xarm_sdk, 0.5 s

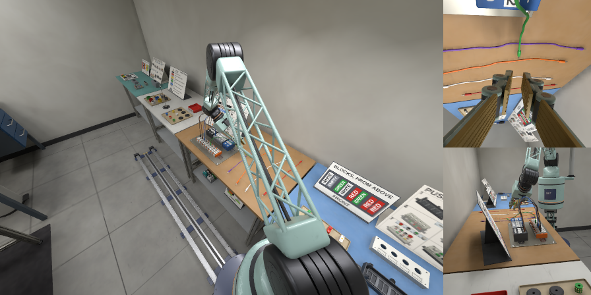R 758 -228 129, -54 -51 -67, 43 -85 30, 18. Base. Head -20 44. Camera 57 182 861, 67 -25 -70, -34 -94 0
arm.set_servo_cartesian([758.2, -228.1, 129.3, 155.5, 43.0, 9.3])
arm.set_gripper_position(89)
base.move(0.0, 0.0, 0.0)
head.move(-20.1, 44.1)

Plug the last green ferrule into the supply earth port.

arm.set_servo_cartesian([737.1, -281.3, 77.8, 179.8, 51.5, 31.9])
base.move(-0.1, 0.0, 0.0)
